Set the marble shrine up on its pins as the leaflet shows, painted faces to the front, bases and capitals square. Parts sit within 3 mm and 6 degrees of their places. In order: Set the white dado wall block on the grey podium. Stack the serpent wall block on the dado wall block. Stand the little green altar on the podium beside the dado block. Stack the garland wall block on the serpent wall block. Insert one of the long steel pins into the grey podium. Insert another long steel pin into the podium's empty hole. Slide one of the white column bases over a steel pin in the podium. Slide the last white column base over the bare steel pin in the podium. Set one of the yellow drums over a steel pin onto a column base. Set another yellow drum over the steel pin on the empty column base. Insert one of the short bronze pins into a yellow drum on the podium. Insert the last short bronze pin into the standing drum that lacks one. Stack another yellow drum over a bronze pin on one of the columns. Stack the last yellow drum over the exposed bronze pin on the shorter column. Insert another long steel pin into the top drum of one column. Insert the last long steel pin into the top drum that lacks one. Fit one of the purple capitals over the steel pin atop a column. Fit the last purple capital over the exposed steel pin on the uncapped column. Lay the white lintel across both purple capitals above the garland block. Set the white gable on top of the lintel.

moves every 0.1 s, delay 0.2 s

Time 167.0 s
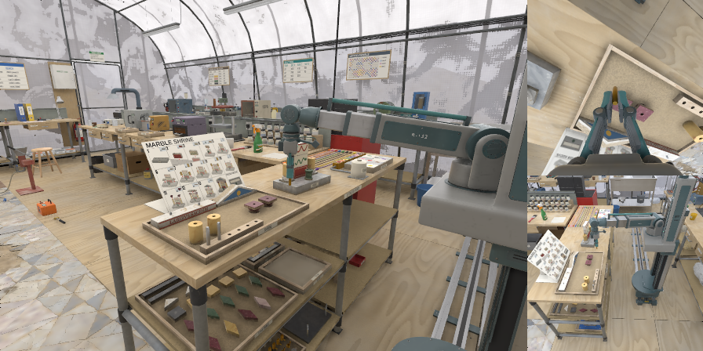C516 R532575519500600500487500401009e555521511

R543488561500479500500
R543488561501479499500
R543487562501479499500
R542487563501478499500
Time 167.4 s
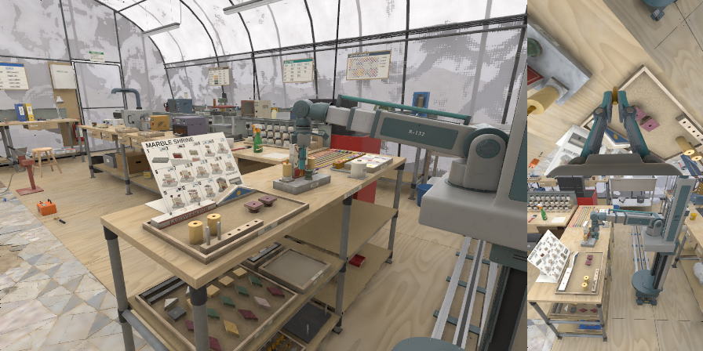C516 R545571539499600499511499401009e567518527

R541487563500478500500
R540488564500478500500
R538488565501479500500
R535488566501479500500
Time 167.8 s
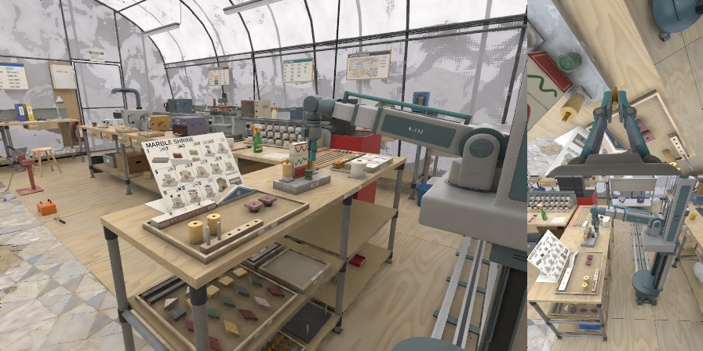C516 R558567559500600500534500406009e577515544

R532488567501479500500
R525488569501480499500
R516488570501482499500
R500491567500486499500
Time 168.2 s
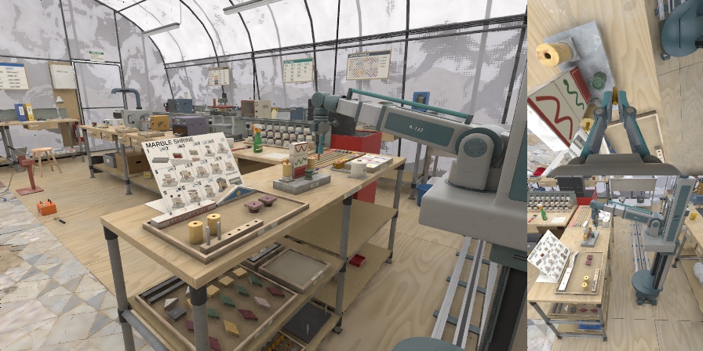C516 R571562583499600500557500418009e588510567

R486494561500490500500
R479500551
R478506541
R484512526501499500500
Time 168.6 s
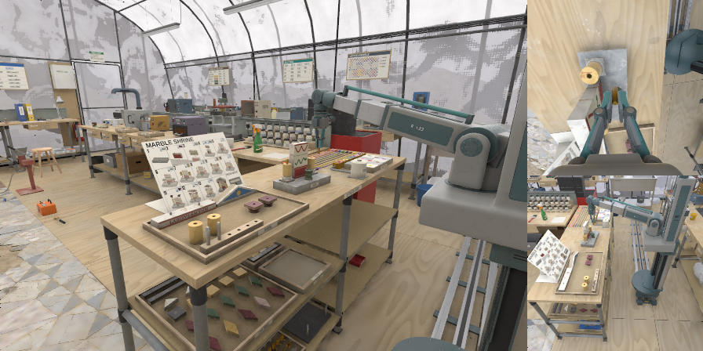C516 R571560601500600500568500427009e586508582

R491515514
R496515505
R499512501
R500508500
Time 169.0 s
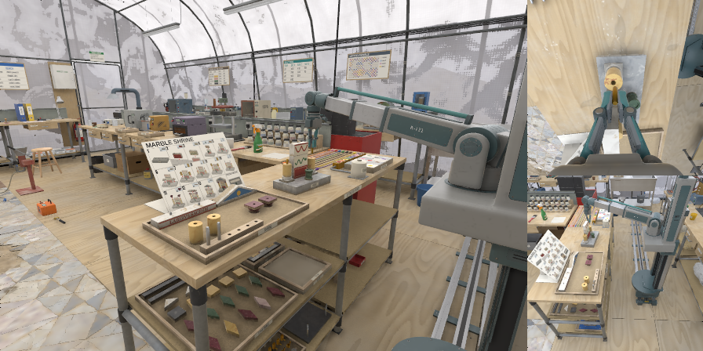C516 R566563612500600500570500429009e580510592

hold
hold
hold
hold
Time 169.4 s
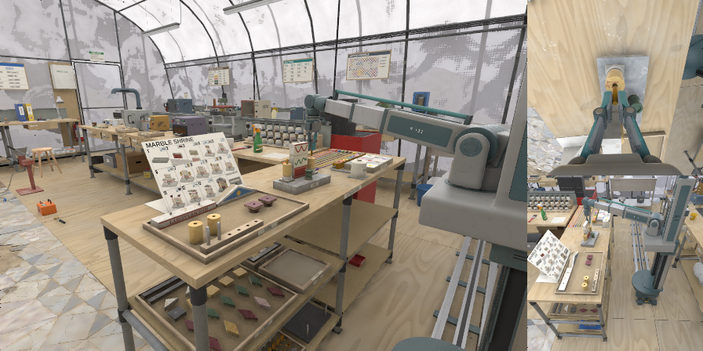C516 R566566612500600500570500429009e580513592

R500501500
R500503500
R500506500
R500507500
R500508500
R500508500
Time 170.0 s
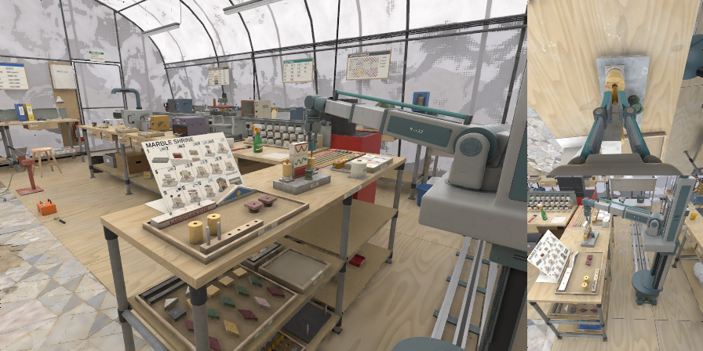C516 R566567612500600500570500429009e580514592

R500508500
R500507500
R500507500
R500507500
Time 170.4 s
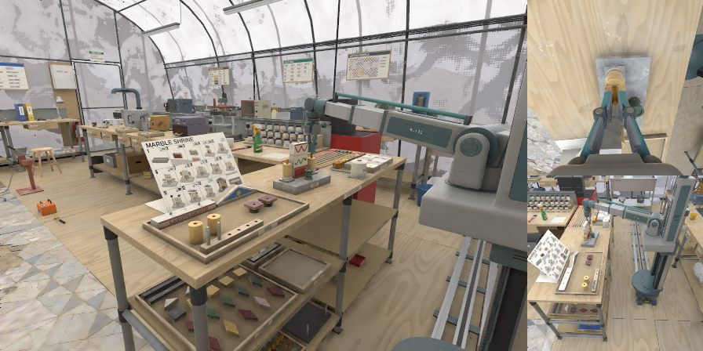C516 R566569612500600500570500429009e580516592

R500508500
R500508500
R500508500
R500508500
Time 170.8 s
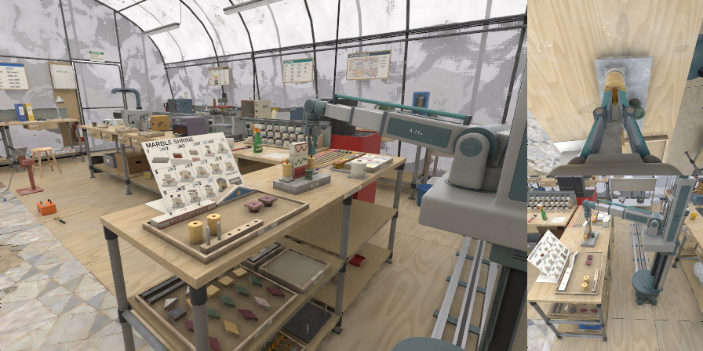C516 R566572612500600500570500429009e580519592

R500506500
R500505500500500500513
hold
hold
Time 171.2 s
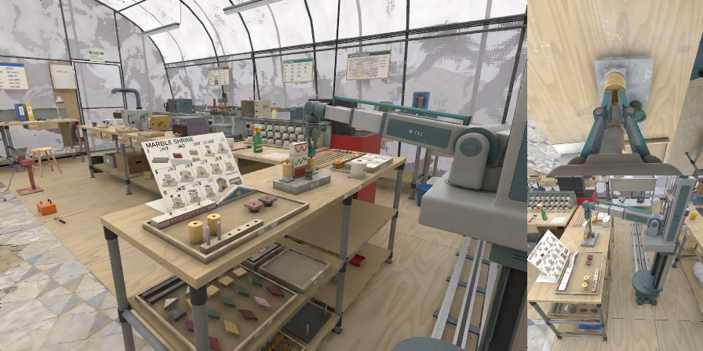C516 R566574612500600500570500429009e580520592

hold
hold
hold
hold
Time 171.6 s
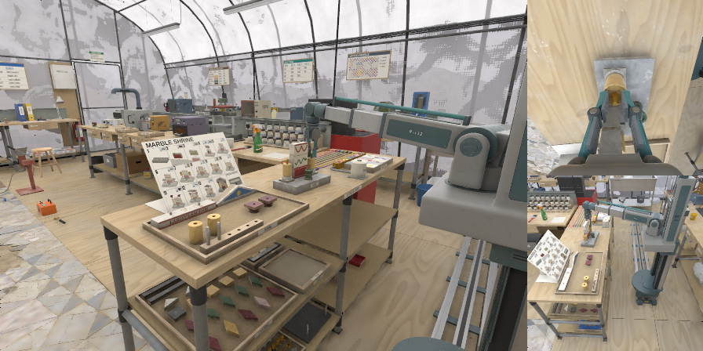C516 R566575612500600500570500429022e580521592

hold
R500492500
R500483499
R500470499
R499460498
R496448495
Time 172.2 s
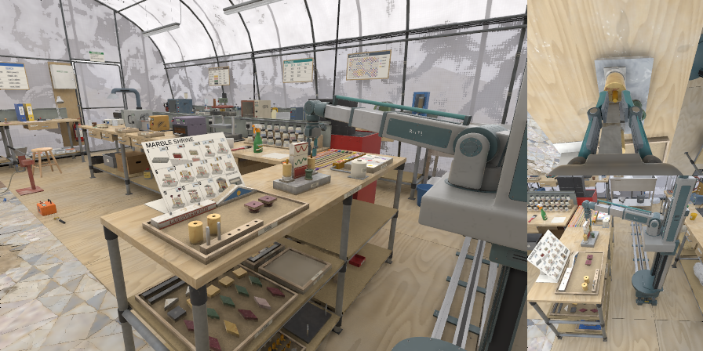C516 R566572612500600500570500429022e580519592

R492440490500499500534
R485440482
R479447474
R471461463
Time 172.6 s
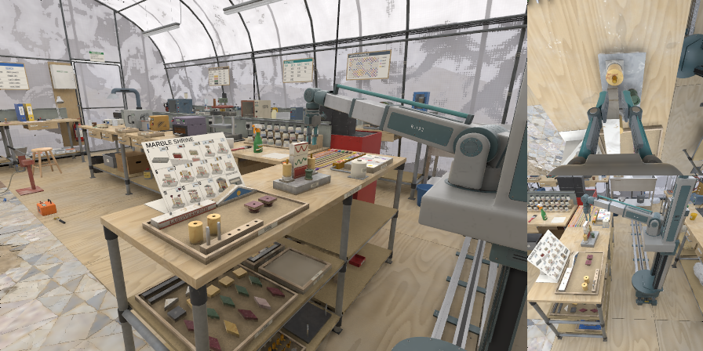C516 R564556610500600501570501429022e579506591

R464476455499499500500
R459491449
R456503446
R455511444500499500500
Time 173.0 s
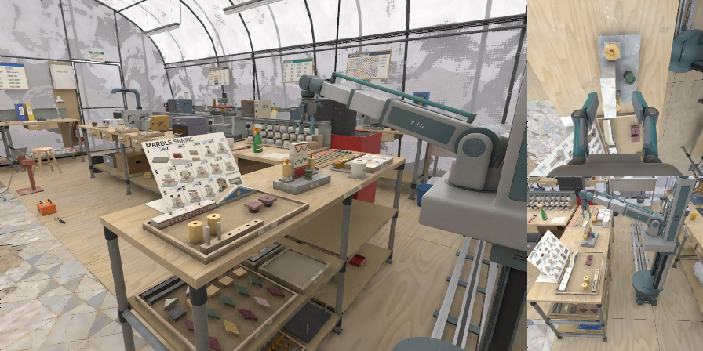C516 R555543599500600501571500430056e572494582

R454514444
R454515443500499500500
R455515444
R455514444499498501500
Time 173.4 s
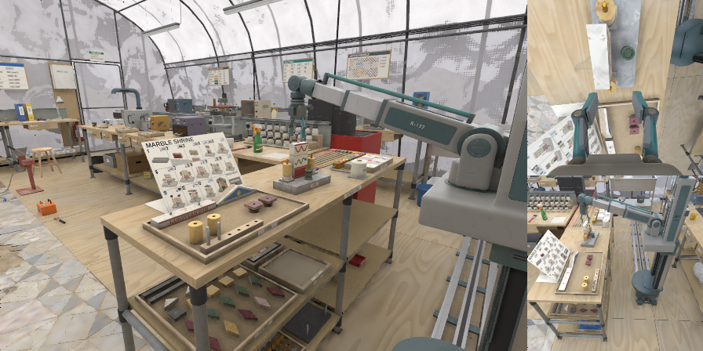C516 R541546581500600501572500430056e560496567

R455514444
R455515444
R455515443500499500500
R455515443500499500500
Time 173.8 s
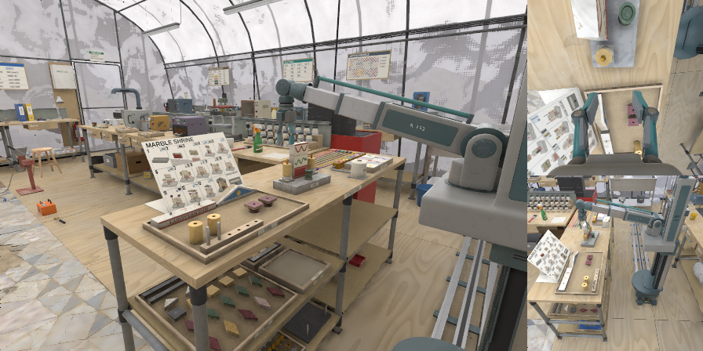C516 R525551561500600500573500431056e545501548

R454514444
R455514444
R455515444499499500500
R456515443499498500500
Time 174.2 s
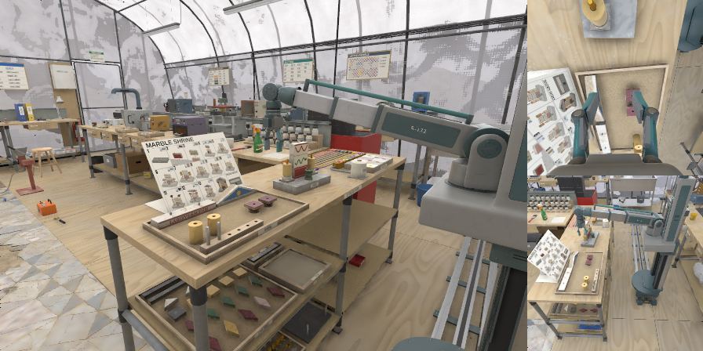C516 R512556545500600501573500432056e536504536

R456515442
R457515442
R458515441500499501500
R459515440
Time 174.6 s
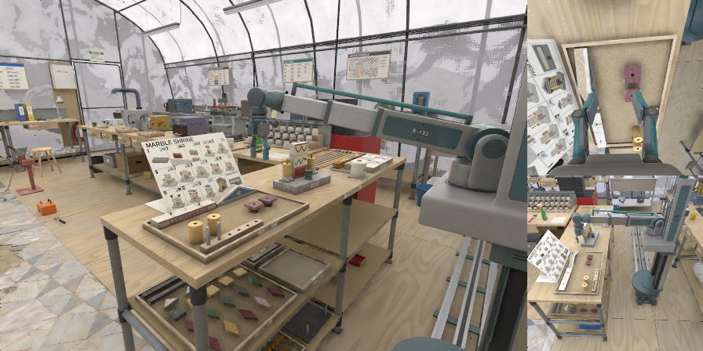C516 R497561524500600500574500433056e520509517

R461514439500499500500
R462514439500499500500
R464515438
R467515436499499500500
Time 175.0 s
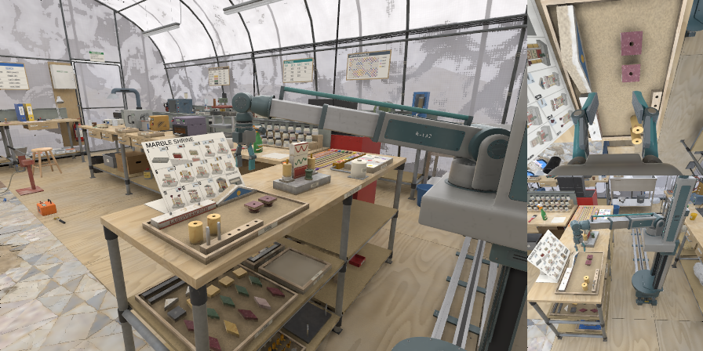C516 R485565508500600501575500434056e511512504

R469515435499498501500
R473514433
R475515432
R478516432
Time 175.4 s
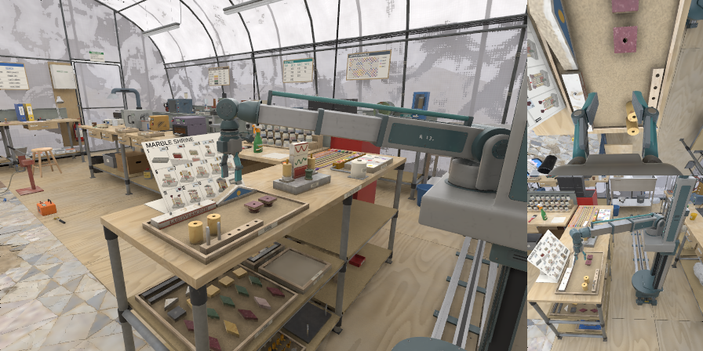C516 R475570487500600500576500435056e501516487

R480517435
R483518444
R487518455
R492518471
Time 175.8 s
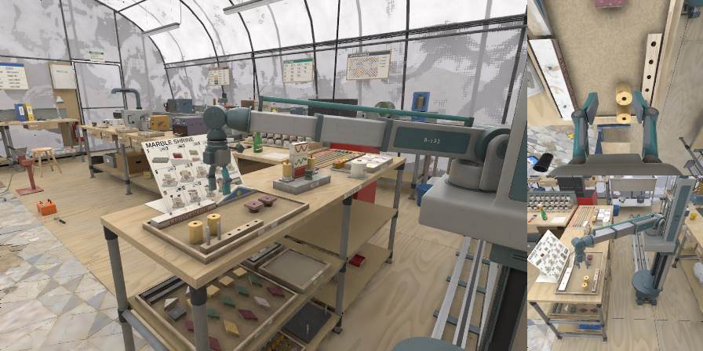C516 R467576464500600500576501435056e493521464

R496518485
R498515494
R499512498
hold
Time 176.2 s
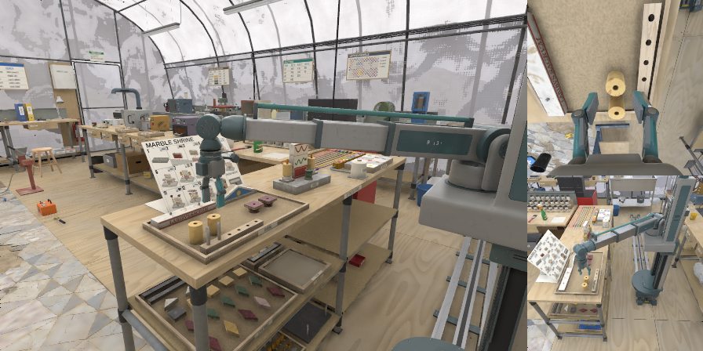C516 R465581457500600500576500435056e491525458

R500504500
hold
hold
hold
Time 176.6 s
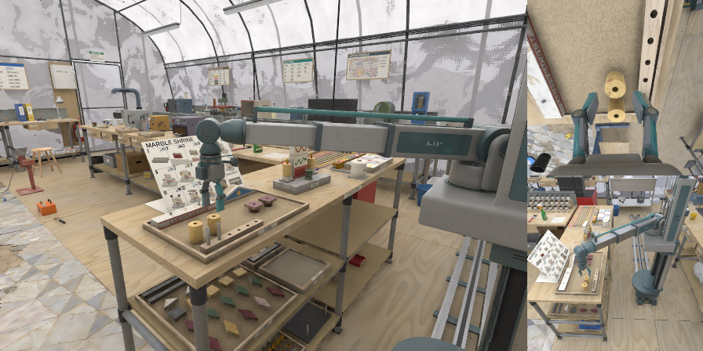C516 R465583456499600500576500435056e491528458

R500507500
R500515500
R500526500
R500533500
R500531500
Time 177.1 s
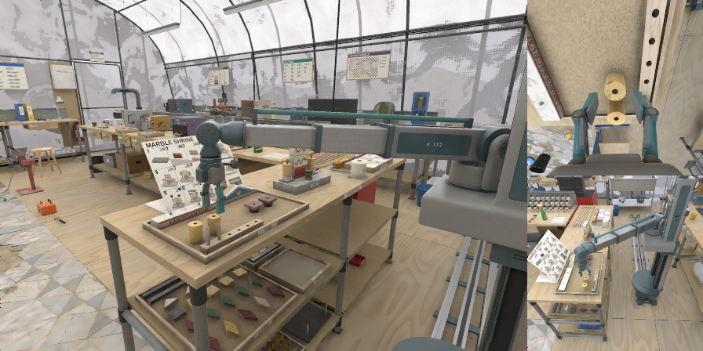C516 R465586456500600500576500435056e491529458

R500525500
R500515500
hold
hold
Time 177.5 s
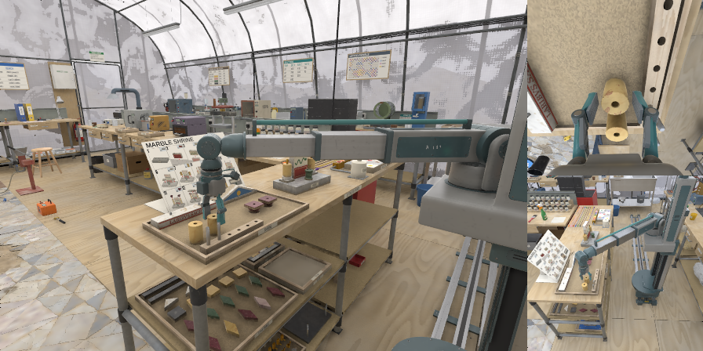C516 R465595456500600500576500435056e491537458

R500501500500500499475
hold
hold
hold
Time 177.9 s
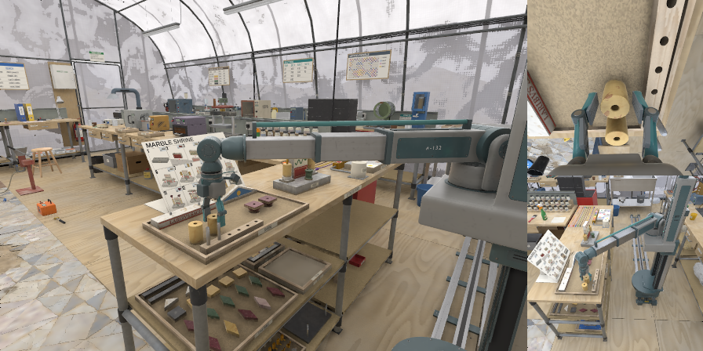C516 R465596456500600500576500435056e491539458

hold
hold
hold
hold
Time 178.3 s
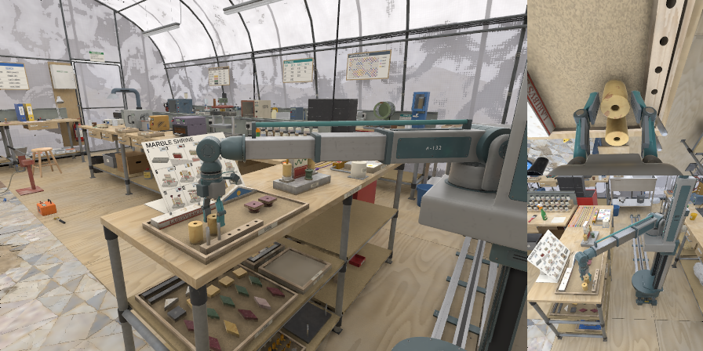C516 R465596456500600500576500435047e490539458

hold
hold
R500494501
R502487503
R510481511
